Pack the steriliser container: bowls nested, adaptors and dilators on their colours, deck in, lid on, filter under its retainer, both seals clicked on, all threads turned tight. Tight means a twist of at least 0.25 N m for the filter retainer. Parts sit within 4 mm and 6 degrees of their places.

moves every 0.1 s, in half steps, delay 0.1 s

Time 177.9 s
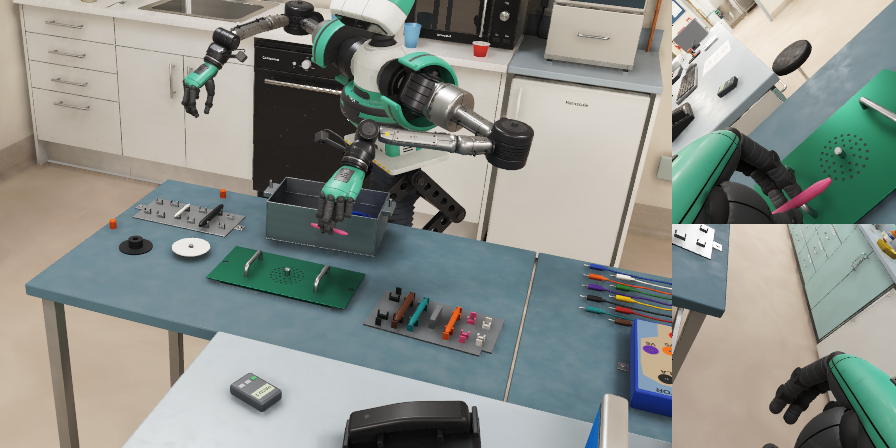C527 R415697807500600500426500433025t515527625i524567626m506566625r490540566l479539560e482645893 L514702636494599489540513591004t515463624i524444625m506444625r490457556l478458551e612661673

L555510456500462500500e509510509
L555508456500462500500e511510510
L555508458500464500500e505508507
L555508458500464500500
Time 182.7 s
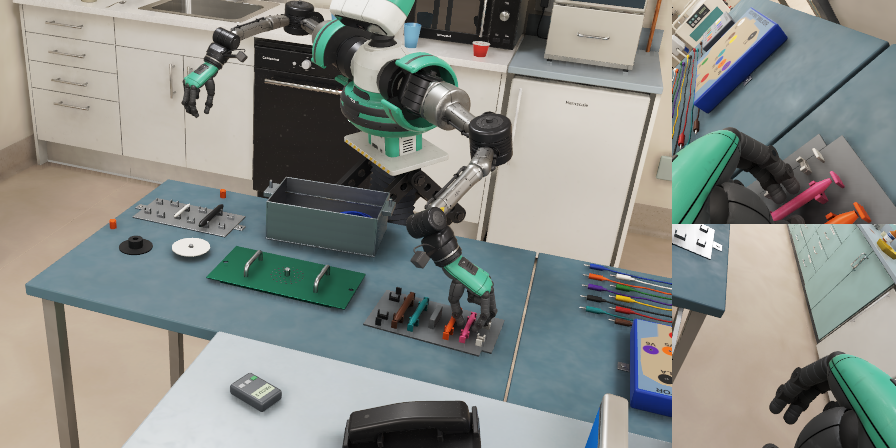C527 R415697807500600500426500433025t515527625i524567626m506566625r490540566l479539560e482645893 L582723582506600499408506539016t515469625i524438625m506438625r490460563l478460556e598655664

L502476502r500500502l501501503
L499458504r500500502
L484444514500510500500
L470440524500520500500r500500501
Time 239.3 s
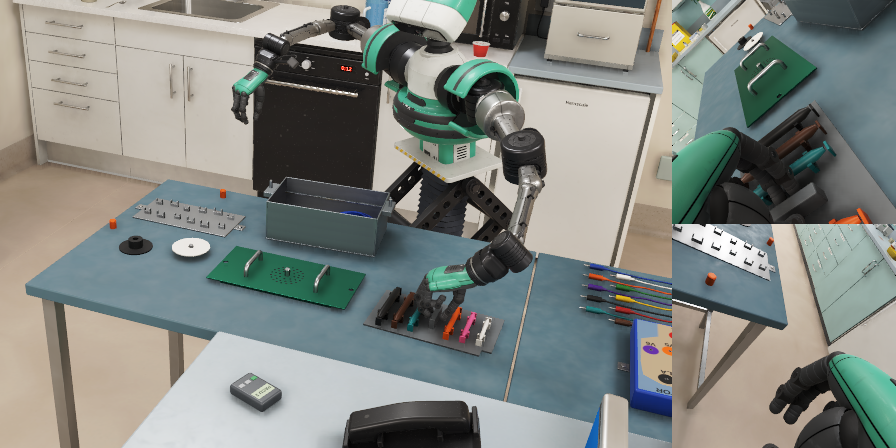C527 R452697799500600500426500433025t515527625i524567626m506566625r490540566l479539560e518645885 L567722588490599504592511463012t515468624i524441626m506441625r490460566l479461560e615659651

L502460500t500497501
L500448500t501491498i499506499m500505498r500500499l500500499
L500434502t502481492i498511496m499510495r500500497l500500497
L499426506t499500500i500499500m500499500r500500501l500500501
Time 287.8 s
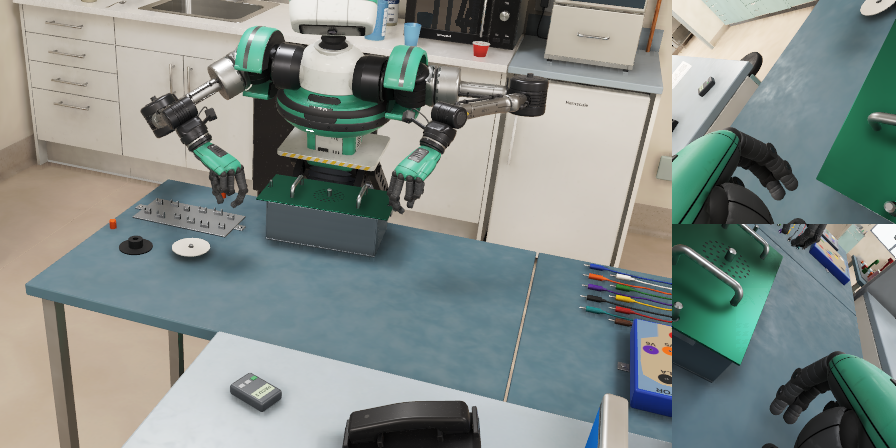C527 R448700659504600495592495460024t515527625i523566626m506566625r490540566l478539559e402679743 L554694652499600497567503574023t515472625i524434625m506434626r490460566l478461560e632649729

R424542452507508507500 L519512479504474501500
R448562468505506505500 L512524488502486500500
R471566481 L505524495500494500500
R489558494 L502512500
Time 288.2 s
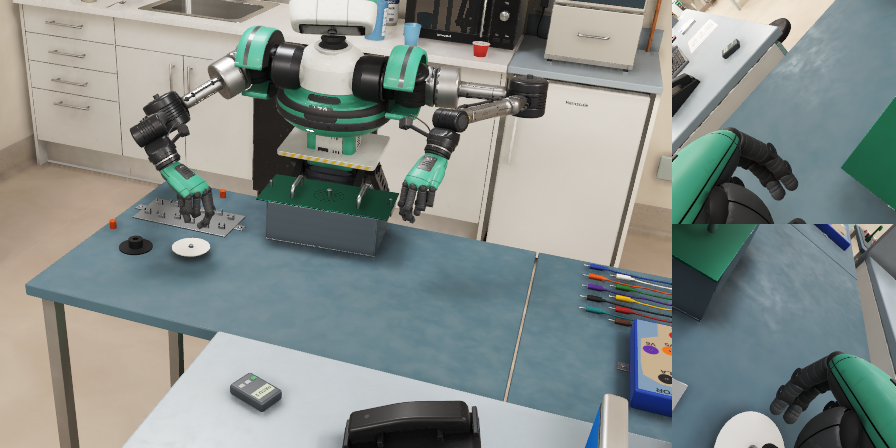C527 R434711650500600500590500456024t515527625i523566626m506566625r490540566l478539559e406678739 L557698648500600500555501584023t515472625i524434625m506434626r490460566l478461560e631649728

R498536500 L500502502
hold
R502502500
hold
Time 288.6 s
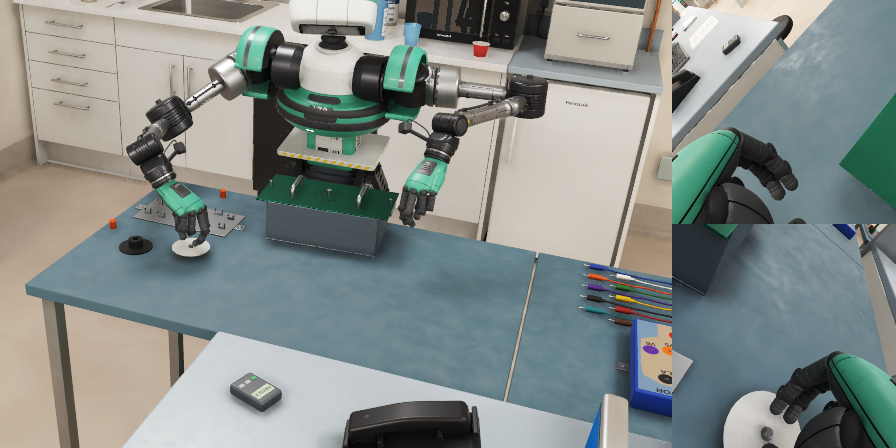C527 R433717649500600500590500456024t515527625i523566626m506566625r490540566l478539559e406680739 L557698648499600499554501584023t515472625i524434625m506434626r490460566l478461560e631649728

hold
Rt499499500i500502500m500499500
Rt499491501i499512502m500492494
Rt499477502i496526502m499479476
Rt500468499i494532498m500479461
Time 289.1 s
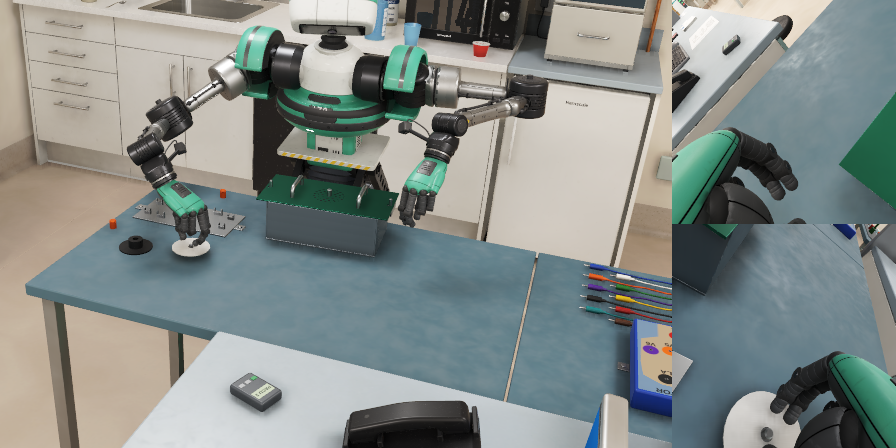C527 R433718649500600500590500456031t515521626i523575627m506560621r490540566l478539559e406680739 L557698648499600499555501584023t515472625i524434625m506434626r490460566l478461560e631649728

Rt501472496i494525495m500488461
Rt501483496i496513496m501498476
Rm501500490
Rm500501496
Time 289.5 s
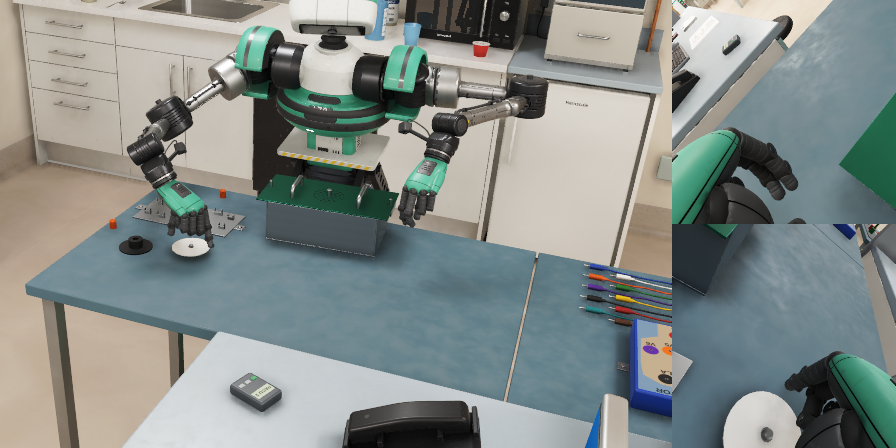C527 R433717649500600500590500456068t515490623i516603625m506543577r490540566l478539559e406680739 L557698648499600499555501584023t515472625i524434625m506434626r490460566l478461560e631649728

hold
Rm500500499
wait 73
R500512502t500501500i500499500
R500524502
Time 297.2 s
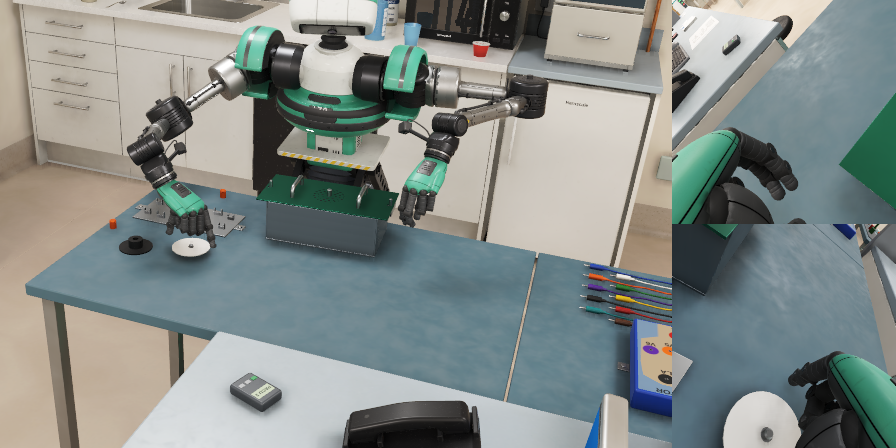C527 R433718649500600500590500456071t515488623i516606624m506543574r490540566l478539559e406681739 L557698648499600499555501584023t515472625i524434625m506434626r490460566l478461560e631649728

R500528500
R500522500
R500512500
hold
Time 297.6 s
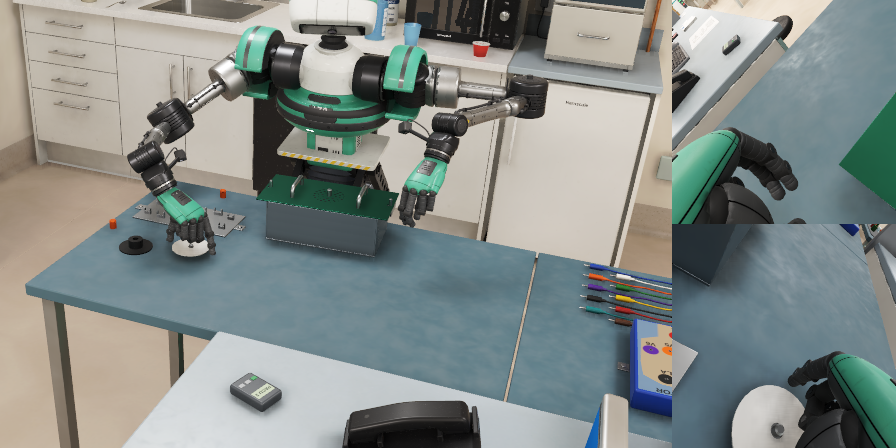C527 R433723649500600500590500456070t515489623i516605624m506543574r490540566l478539559e407682740 L557698648499600499555501584023t515472625i524434625m506434626r490460566l478461560e631649728

hold
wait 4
R500500502t499511502i499489502
hold
Rt500509501
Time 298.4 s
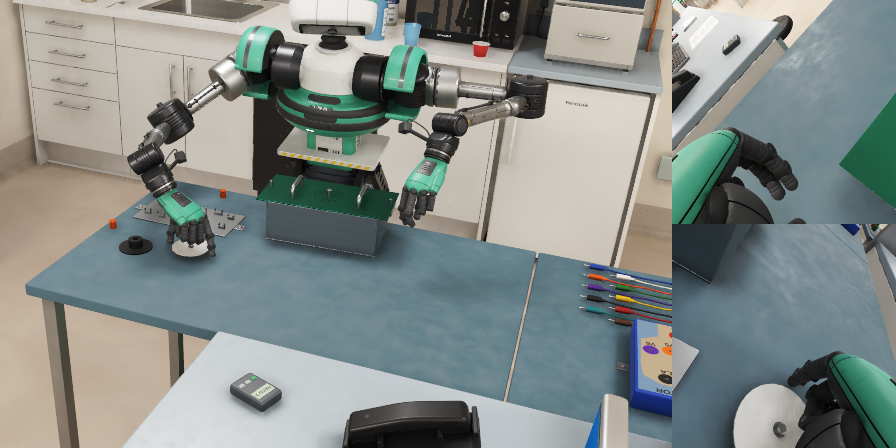C527 R433723650500600500590500456061t515495624i515598625m506543574r490540566l478539559e407682740 L557698648499600499555501584023t515472625i524434625m506434626r490460566l478461560e631649728

Rt500505500i500495500
Rt500501500i500498500
Rt500505501i500495501m500500497r500500498l501500498
Rr500500497
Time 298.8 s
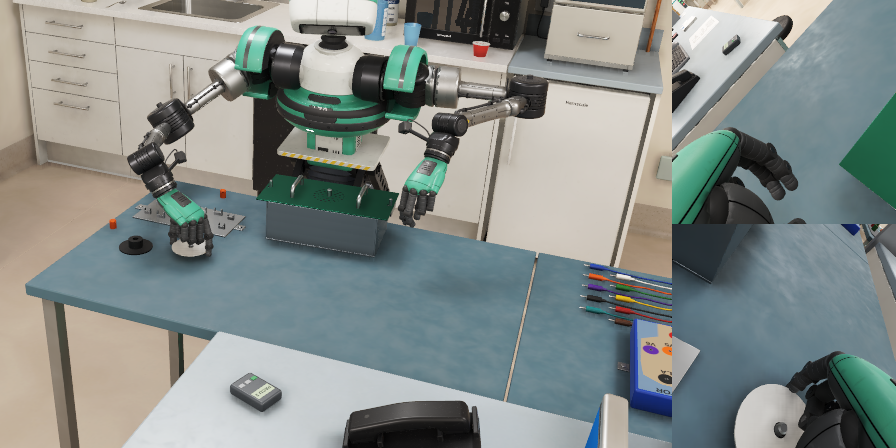C527 R433723650500600500590500456055t515498624i515594625m506543574r490540566l478539559e407682740 L557698648499600499555501584023t515472625i524434625m506434626r490460566l478461560e631649728

Rt500507501i500493501m500500497r500500497l501500497
Rm500500497r500500497
Rm500500497r500500497l500500498
Rm500500497l500501498
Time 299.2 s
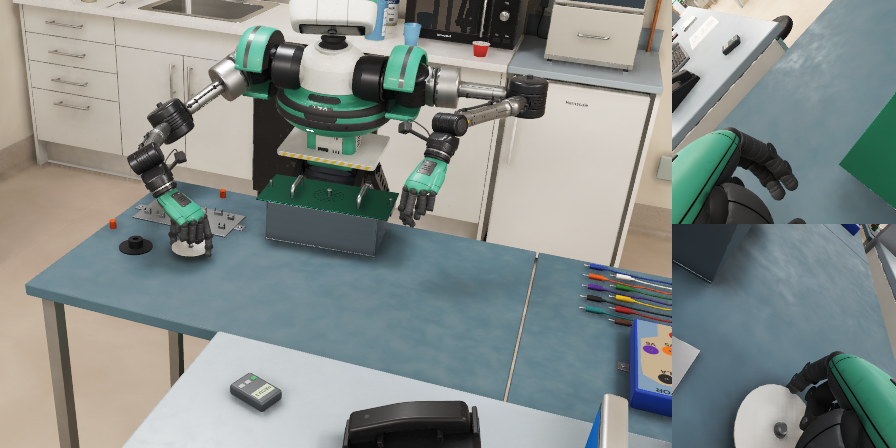C527 R433723650500600500590500456054t515499625i515594626m506543570r490540562l479539556e407682740 L557698648499600499555501584023t515472625i524434625m506434626r490460566l478461560e631649728

R500486500
R500464498m500501498r500501499l500501499
R502438498
R506416501
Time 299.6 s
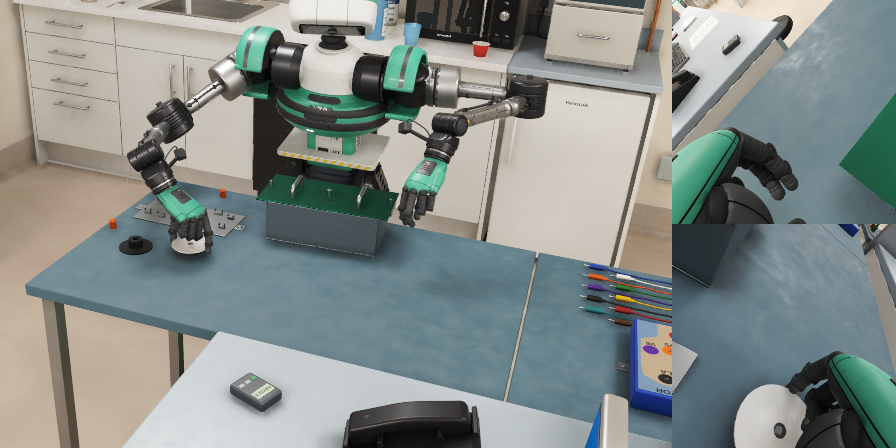C527 R433718649500600500590500456054t515499625i515594626m506544567r490541560l479540554e406680739 L557698648500600499555501584023t515472625i524434625m506434626r490460566l478461560e631649728

R523408510r500501499l500500499
R548414520500502500500
R572434529
R590454536500502500500e493498505
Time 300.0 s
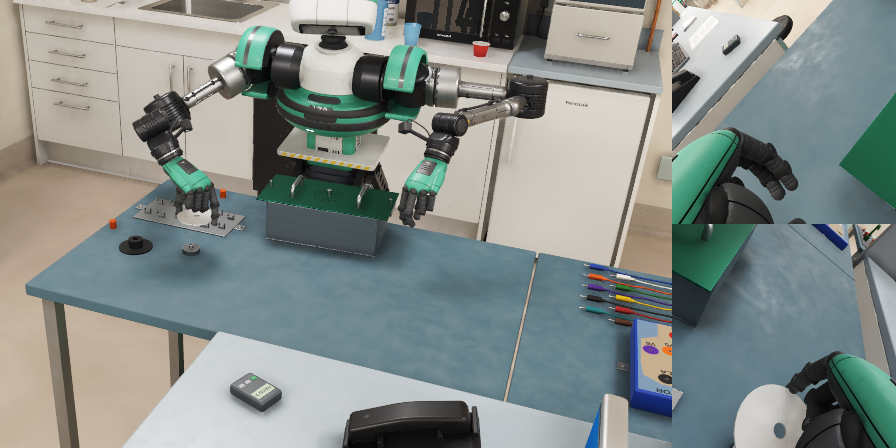C527 R440700652499600499589500455055t515499625i515594626m506544566r490542559l478541553e405676739 L557698648499600499555501584023t515472625i524434625m506434626r490460566l478461560e631649728

R597468539e497500504
R599474540500502498500
R599474540
R599476542
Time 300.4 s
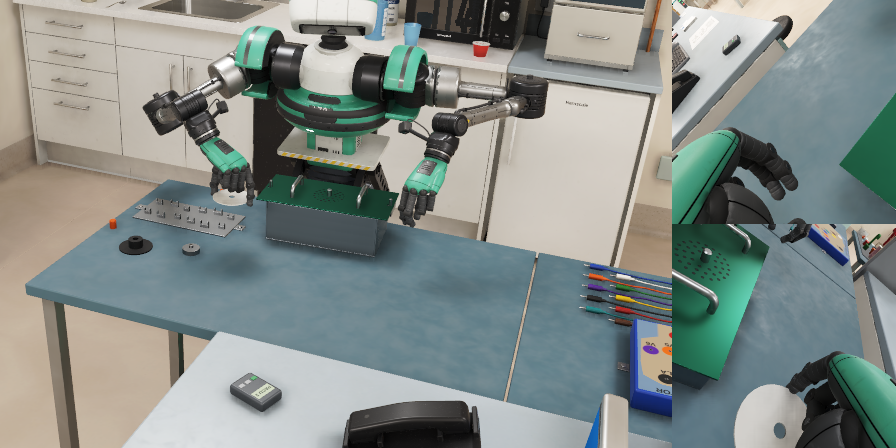C527 R461693660499600499589500454055t515499625i515594626m506544566r490542559l478541553e405677738 L557698648500600499555501584023t515472625i524434625m506434626r490460566l478461560e631649728

R599474540500502500500
R601472540
R599472540500502500500
R599472540
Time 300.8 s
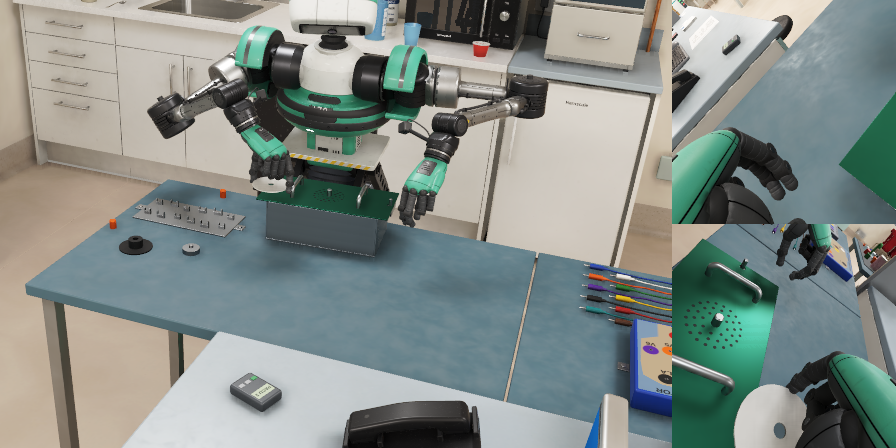C527 R482688669499600499588500453055t515499625i515594626m506544566r490542559l478541553e411677733 L557698648500600499555501584023t515472625i524434625m506434626r490460566l478461560e631649728

R599474540500502498500
R599474542
R586494536
R565526526500502500500
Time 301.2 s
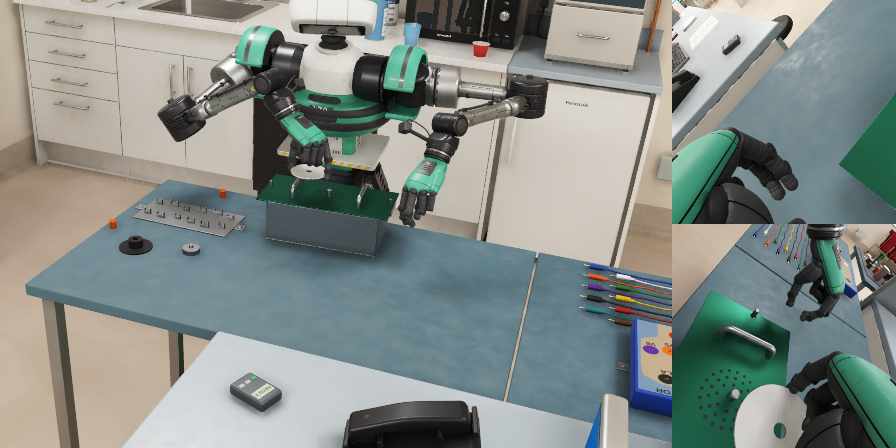C527 R503683678500600499588500452055t515499625i515594626m506544566r490542559l478541553e420675725 L557698648500600499555501584023t515472625i524434625m506434626r490460566l478461560e631649728

R540550518
R517550509
R502534502
R498514500
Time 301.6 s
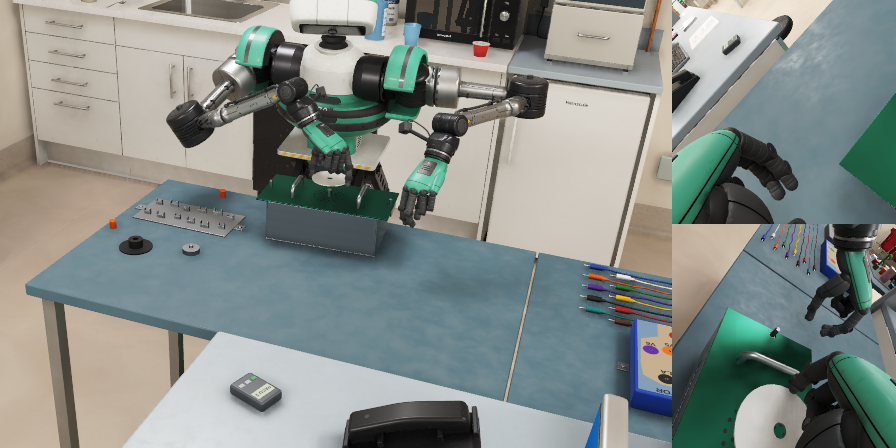C527 R511692681499600499587500451055t515499625i515594626m506544566r490542559l478541553e421680726 L557699648499600499555501584023t515472625i524434625m506434626r490460566l478461560e631649728

hold
R500500500
hold
R500506500e496496501
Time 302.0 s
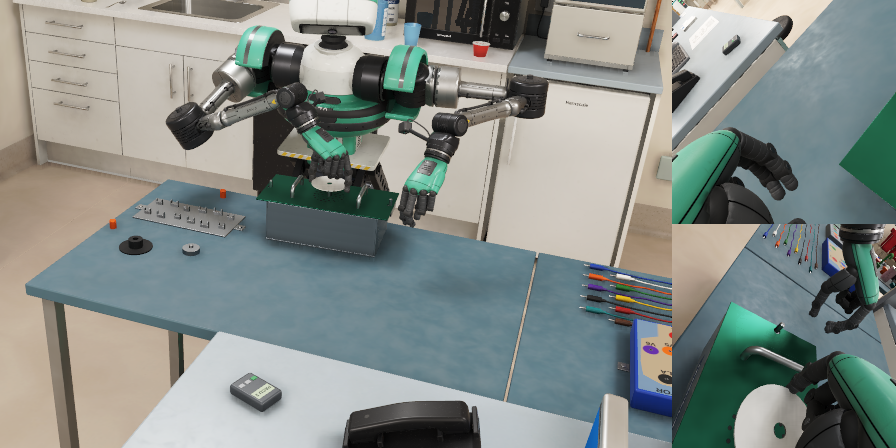C527 R511693681500600499587500451055t515499625i515594626m506544566r490542559l478541553e421680726 L557698648499600499555501584023t515472625i524434625m506434626r490460566l478461560e631649728

R500516500
R502524500
R502524502
R500516500
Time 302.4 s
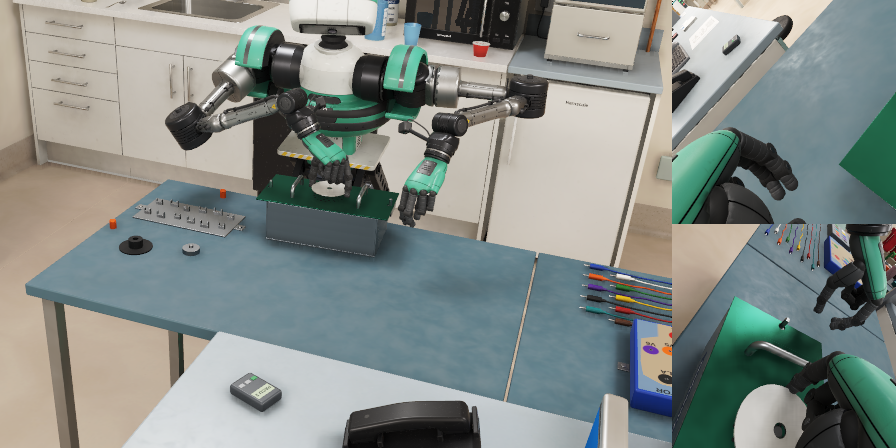C527 R511697681500600499587500451055t515499625i515594626m506544566r490542559l478541553e421681728 L557698648499600499555501584023t515472625i524434625m506434626r490460566l478461560e631649728

hold
R500502500
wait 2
Rt500503500i501497500
Rt500501500i501500500
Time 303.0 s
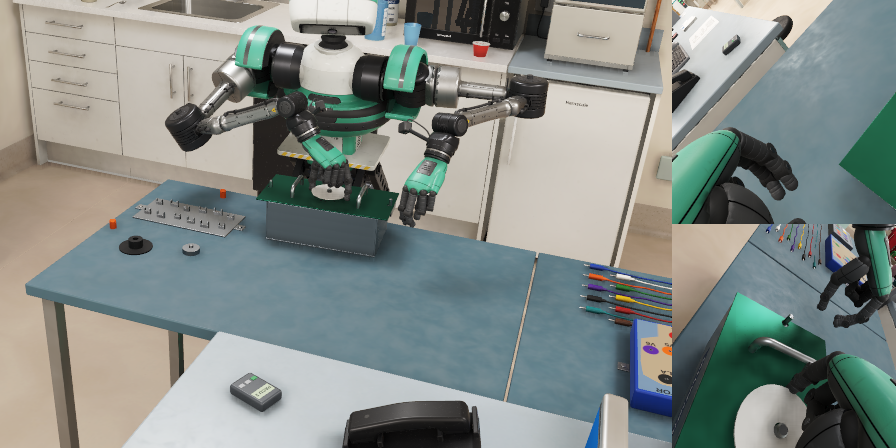C527 R511698680500600499587500451055t515499625i515594626m506544566r490542559l478541553e420682728 L557698648499600499555501584023t515472625i524434625m506434626r490460566l478461560e631649728

Rt500499500i500501500
Rt500498500i499502500
Rt500498500i499502500
Rt500497500i500502500
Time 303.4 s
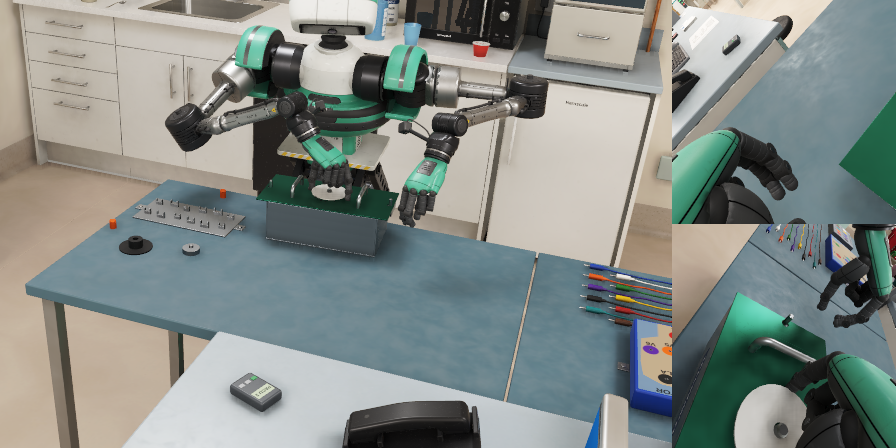C527 R511698680500600499587500451058t515497624i515596625m506544566r490542559l478541553e420682728 L557698648499600499555501584023t515472625i524434625m506434626r490460566l478461560e631649728

Rt500496500i500504500m500499503r500500502l500500502
Rm500499505r500499505l500500503
Rm500500506l500500503
Rm500500504r500499503
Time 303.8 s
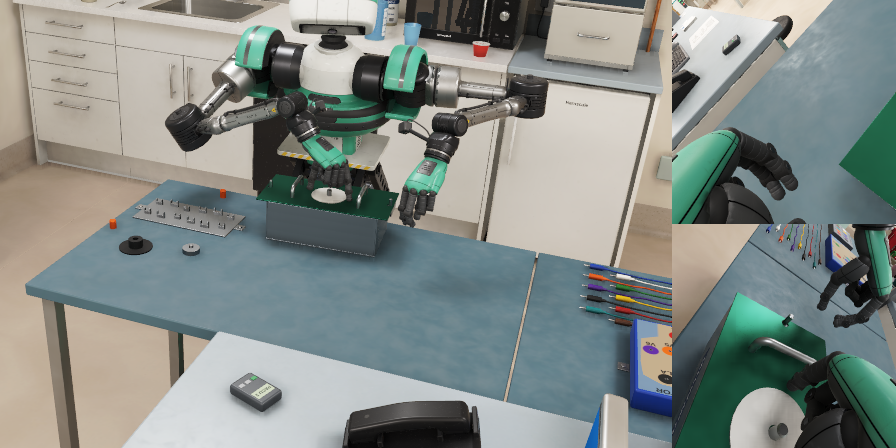C527 R511698680500600499587500451064t514493624i514601625m506543570r490541563l478540556e420682728 L557698648499600499555501584023t515472625i524434625m506434626r490460566l478461560e631649728

Rm500500503r500500502l500500502
R500498500r500500502
R500486500l501499503
R498466500
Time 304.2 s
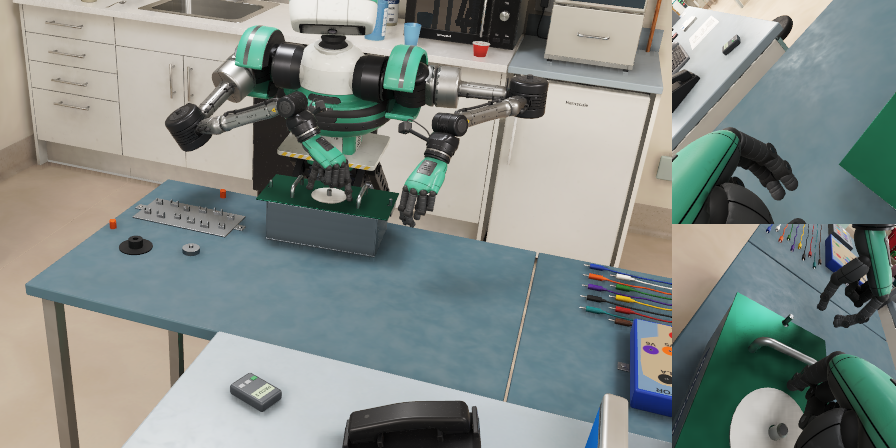C527 R511698680500600499587500451064t514493624i514600625m506543574r490540565l478540558e421681728 L557698648499600499555501584023t515472625i524434625m506434626r490460566l478461560e631649728

R500456502l500499501
R500456502l500499500
R500468500
R500482500
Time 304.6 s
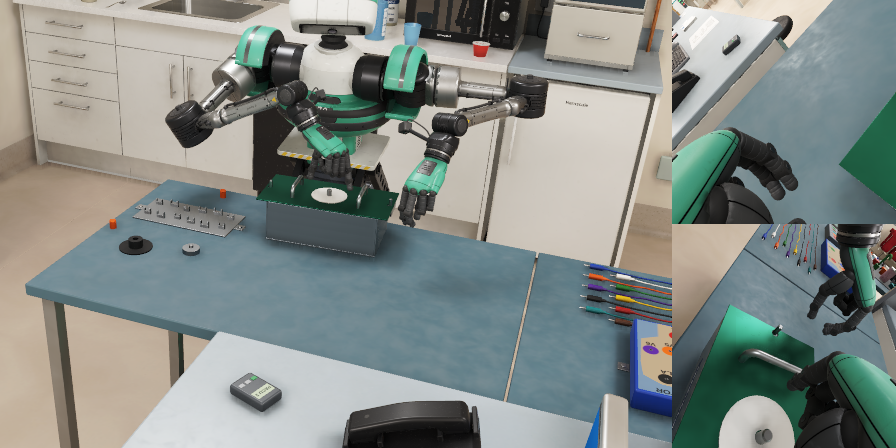C527 R511690681500600499587500451064t514493624i514600625m506543574r490540566l478539560e421677725 L557698648499600499555501584023t515472625i524434625m506434626r490460566l478461560e631649728

L500500500
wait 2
Ri501501500m500500501
Rt501499500i503502500m499501512
Rt501497499i506504499m499512533
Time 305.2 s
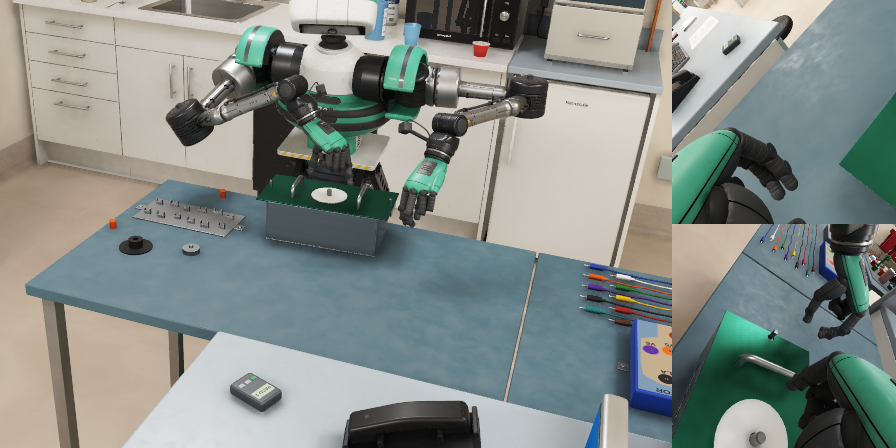C527 R511688681500600499587500451064t514493624i515601625m506543575r490540566l479539560e422677725 L557699648499600499555501584023t515472625i524434625m506434626r490460566l478461560e631649728

Rt500496499i507504499m499542546
Rt500496499i506504499m501555535
Rm501548515
Rm501526502
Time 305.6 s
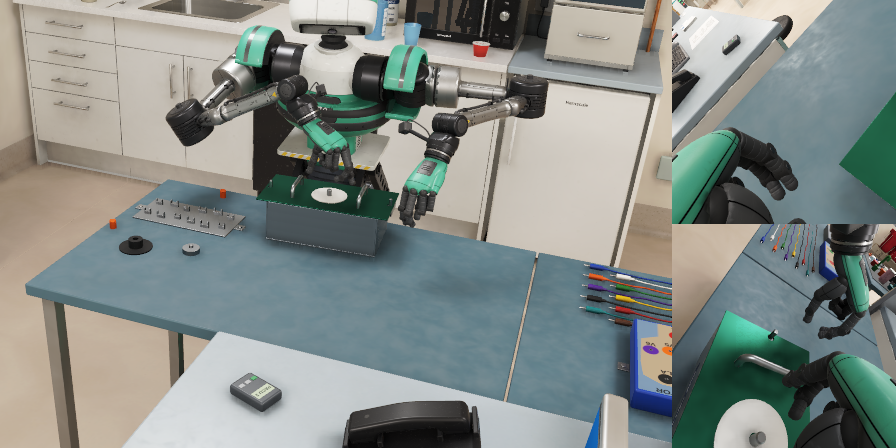C527 R511688681500600499587500451093t515488623i523603625m506590625r490540566l479539560e422677725 L557699648499600499555501584023t515472625i524434625m506434626r490460566l478461560e631649728

hold
hold
R498478500t500505502i500494501m500493500
R488460496t500511502i500489501m500488500
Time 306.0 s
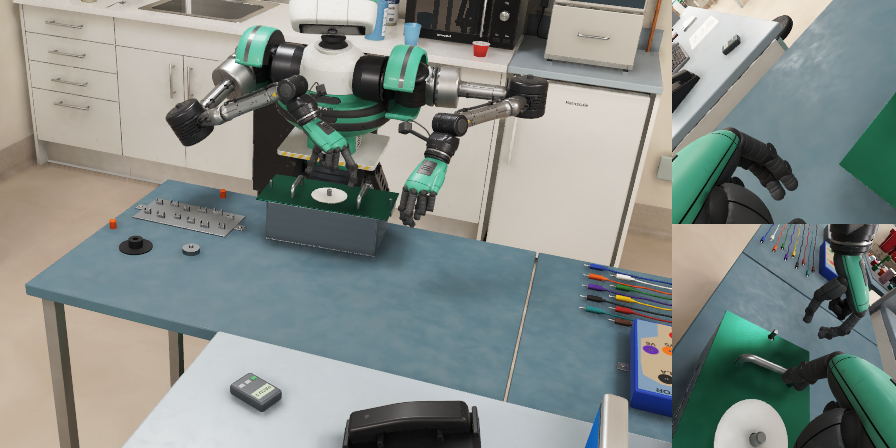C527 R511688681500600499587500451096t515488623i524604625m506606625r490540566l479539560e422676725 L557699648499600499555501584023t515472625i524434625m506434626r490460566l478461560e631649728

R459472490500502500500t500511501i500490500m500489500
R426500480500506500500t500511500m500488500
R404520477500508500500i500493499m500488500
R399528474500510500500i500490500m500488500
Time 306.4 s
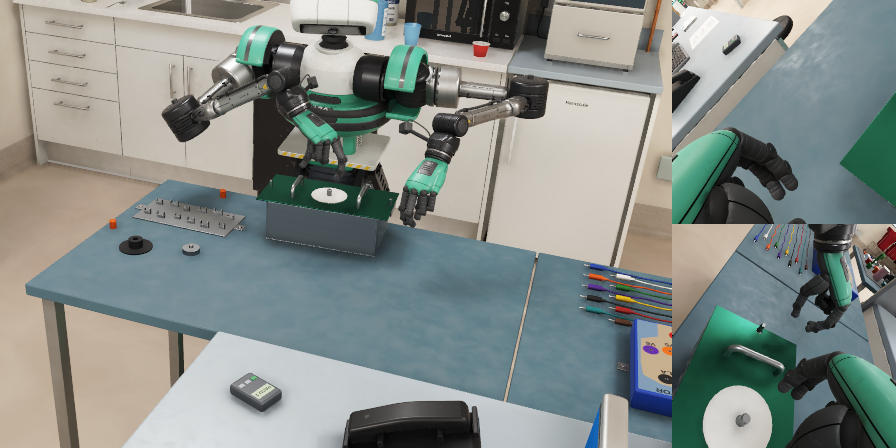C527 R500684678500600499586500448073t515502627i524592626m506590626r490540566l479539560e414676730 L557699648499600499555501584023t515472625i524434625m506434626r490460566l478461560e632649728

R399530474500510500500t500503499i500489500m500495500
R401530475500508500500t500509500i500496500m500495500
R401530475500508500500t500507500i500501500m500499500
R399532474500508502500t500503500i500498500m500496500r500500499l500501499
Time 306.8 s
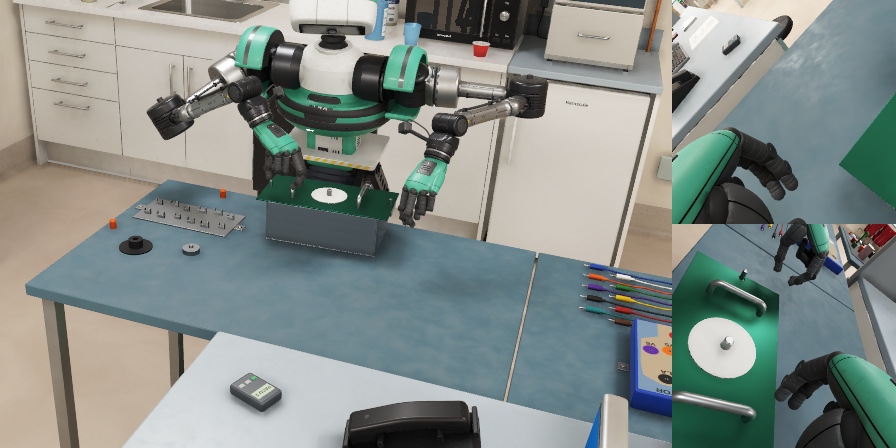C527 R478691672500600499582499443057t515509625i524581626m506581626r490540566l479539560e404679741 L557699648499600499555501584023t515472625i524434625m506434626r490460566l478461560e631649728

R399532474500510502500m500498500r499500500l500501500
R399530474500510500500t500504500
R401530475500508500500m500498499
R401530475500508500500t500501500m501500500e479494529
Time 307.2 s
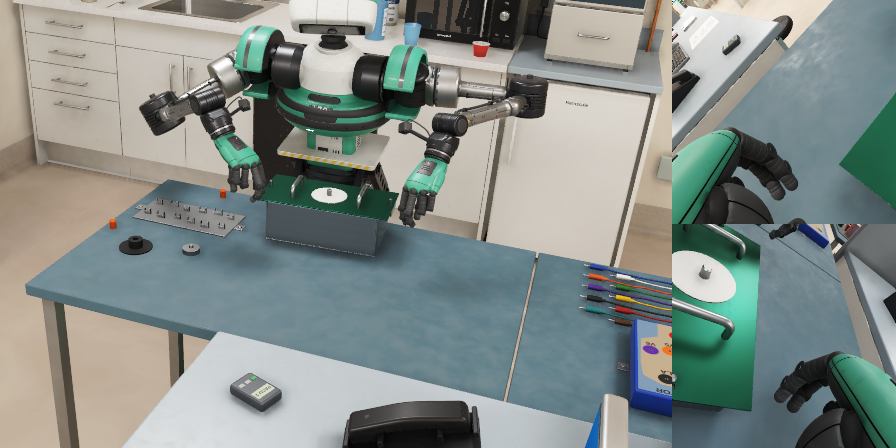C527 R456698666500600499578499437051t515512625i524579626m506579626r490540566l478540559e398680749 L557699648499600499555501584023t515472625i524434625m506434626r490460566l478461560e631649728

R401532475500510500500t500501500i500499500r501500500l501499500
R399530474500510502500
R399530474500508502500m500501500
R401530475500508500500
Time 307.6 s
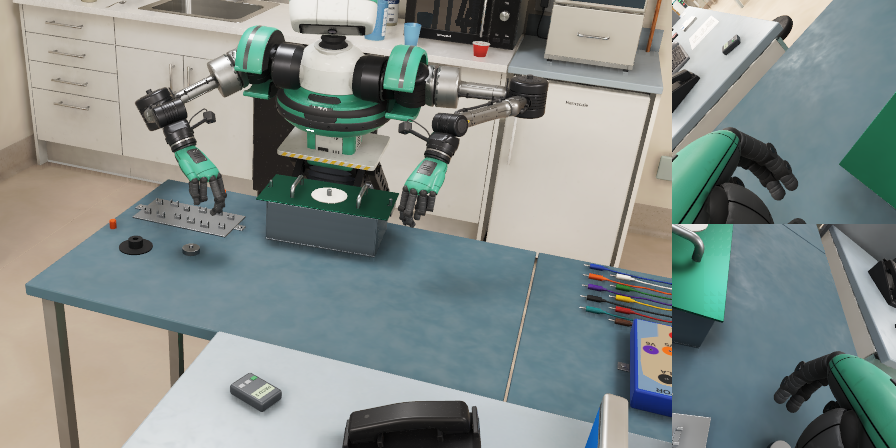C527 R435704661500600499574500432049t515514625i523578626m507579626r490540566l479539559e396679753 L557699648499600499555501584023t515472625i524434625m506434626r490460566l478461560e631649728

R401532475500510500500
R401530475500510502500
R407528475500508502500
R418526479500506500500
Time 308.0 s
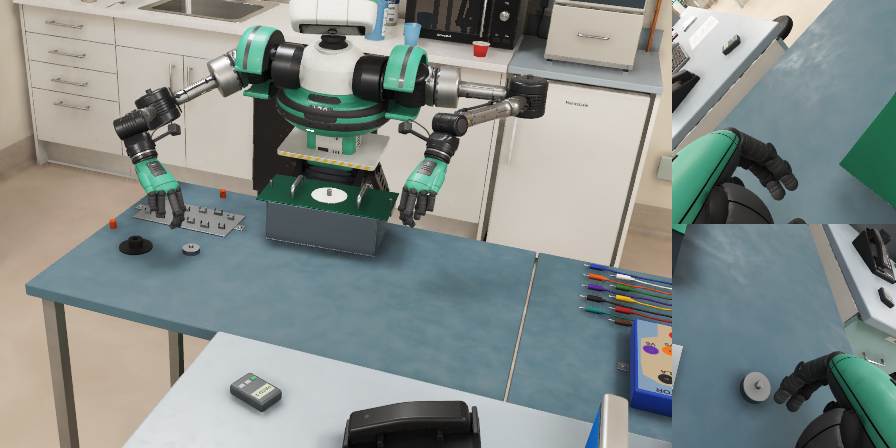C527 R413711655500600499569500428050t515514625i523578626m507579625r491540566l479539559e396679752 L557699648499600499555501584023t515472625i524434625m506434626r490460566l478461560e631649728

R438520484500506500500
R455512487
R479504493
R494500499
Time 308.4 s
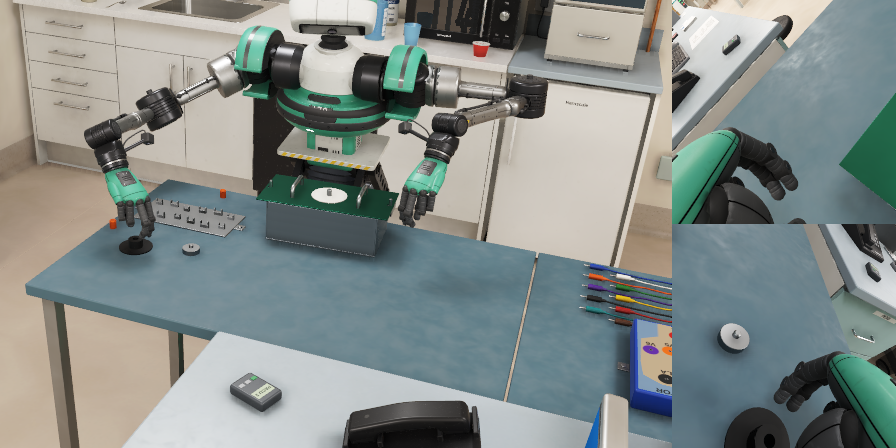C527 R401715652501600500567499426050t515514625i523578626m507579625r491540566l479539559e398678749 L557699648500600499555501584023t515472625i524434625m506434626r490460566l478461560e631649728

hold
hold
R500516500500502502500t500503500i500497500m500497500
R500530500t500505500i500494500m500495500
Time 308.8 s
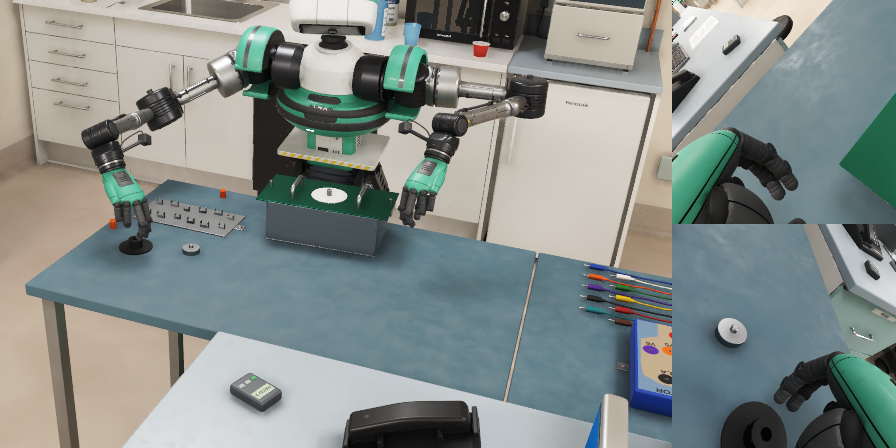C527 R401715652500600499567500425049t515514625i523578626m507579625r491540566l479539559e398678749 L557699648499600499555501584023t515472625i524434625m506434626r490460566l478461560e631649728

R500534500500502500500t500505500m500495500
R500530500t500505500i500494500m500495500
R500518500t500505500i500494500m500495500
Rt500505500i500494500m500495500
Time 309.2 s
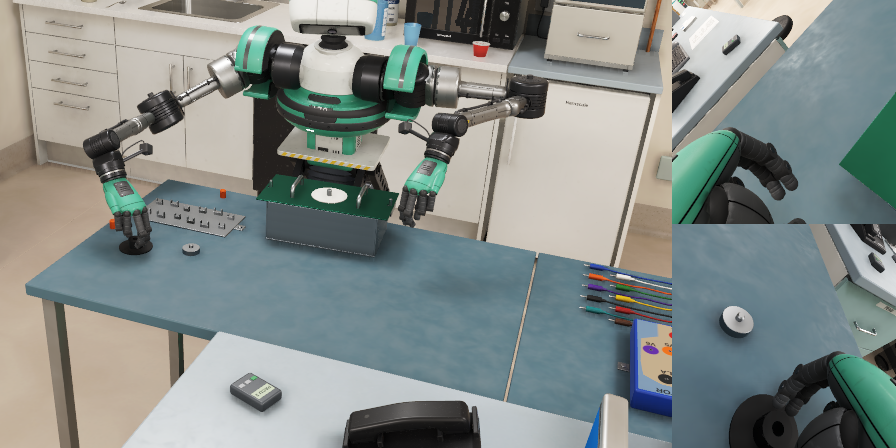C527 R401722652500600499566500425036t515520625i523571626m507573625r491540566l479539559e399680750 L557699648499600499555501584023t515472625i524434625m506434626r490460566l478461560e631649728

Rt500505500i500494500m500495500
Rt500505500i500494500m500495500
Rt500501500i500498500m500494500
Ri500499499m500494500
